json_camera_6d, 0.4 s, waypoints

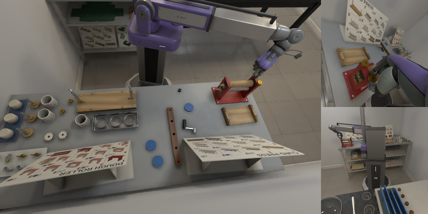R 561 -188 876, -7 43 90, -77 55 -33, 18, tips 15 29 122, 23 63 123, 6 62 123, -8 29 65, -17 31 56. Base. Camera 1705, 7 -43 -90
{"arm": {"position": [0.561, -0.188, 0.876], "rotation": [0.639, 0.712, -0.293, -0.766, 0.552, -0.329], "gripper": 0.018, "thumb": [0.015, 0.029, 0.122], "index": [0.023, 0.063, 0.123], "middle": [0.006, 0.062, 0.123], "ring": [-0.008, 0.029, 0.065], "little": [-0.017, 0.031, 0.056]}, "base": [0.000, 0.000, 0.000]}

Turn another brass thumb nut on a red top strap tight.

{"arm": {"position": [0.561, -0.186, 0.875], "rotation": [0.903, 0.411, -0.125, -0.423, 0.801, -0.423], "gripper": 0.022, "thumb": [0.014, 0.028, 0.122], "index": [0.023, 0.065, 0.123], "middle": [0.006, 0.065, 0.123], "ring": [-0.008, 0.029, 0.064], "little": [-0.017, 0.031, 0.056]}, "base": [0.000, 0.000, 0.000]}
